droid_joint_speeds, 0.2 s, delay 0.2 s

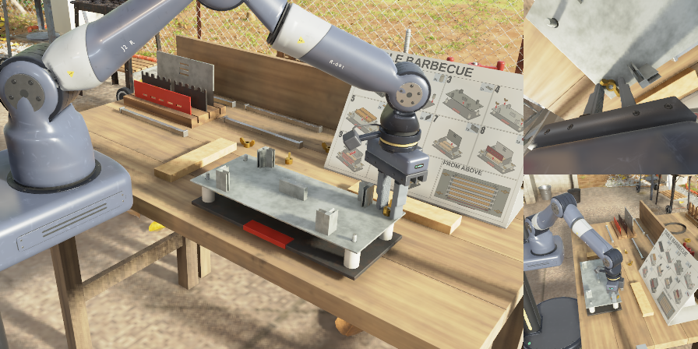R joints 55 65 50 0 66 148, 409 -501 82, 0 0 -100, 39 92 0, 28. Torso joints 533. Base. Camera -414 -871 582, 69 56 -45, 63 -77 2

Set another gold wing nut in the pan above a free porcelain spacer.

[0.00, 0.00, 0.00, 0.00, 0.00, 0.00, 0.64, 0.000, 0.000, 0.000, 0.00]
